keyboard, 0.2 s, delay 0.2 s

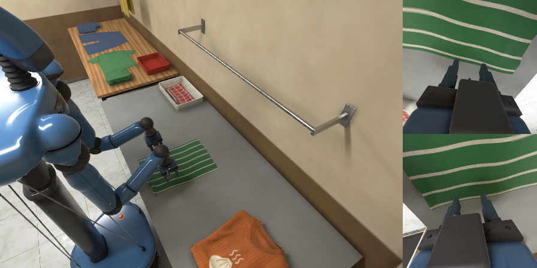R -174 1068 763, 12 99 7, 88 -14 45, 50. L -280 1069 968, 13 99 6, -88 14 -45, 50. Base. Camera 1133, -1 70 72, 100 1 0

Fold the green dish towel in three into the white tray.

R> f7 s1 k1 j1 L> d1 f7 k1 e1 j1
